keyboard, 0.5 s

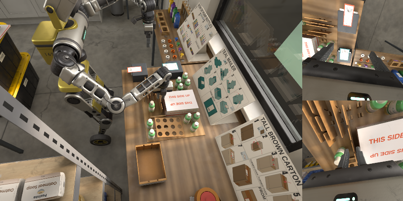R 90 835 579, 0 100 1, 99 0 14, 22. L 2 654 893, 0 100 0, -8 0 100, 110. Base. Camera 948, 3 84 55, 100 -4 0

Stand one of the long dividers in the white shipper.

R> d1 f36 k1 e1
